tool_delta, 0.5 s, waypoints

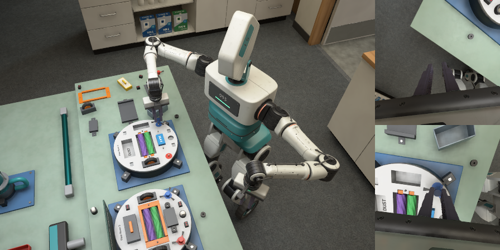R -171 1308 1138, 0 100 0, 96 0 29, 19. L 237 1232 599, 0 100 0, -86 0 52, 25. Base. Camera 1440, -1 77 64, 100 1 0

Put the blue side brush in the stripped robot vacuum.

R499499512500500500481 L500500500500500500500 B500500500
